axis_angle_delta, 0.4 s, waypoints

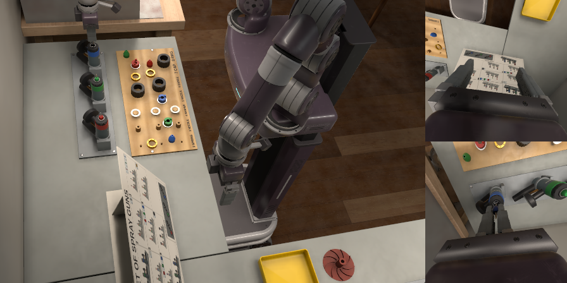R 546 -344 189, 0 0 -100, 0 100 0, 12. L 283 364 358, 0 1 -100, 0 100 1, 94. Base. Camera 563 840 1315, -25 -51 -82, -96 22 15

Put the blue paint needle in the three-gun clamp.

right position: 0.0 0.0 -0.3; rotation: -0.56 -0.25 -0.79 0.2; gripper: 0.9
left position: 0.0 0.1 0.0; rotation: -1.00 0.09 0.02 0.3
base: 0.0 0.0 0.0
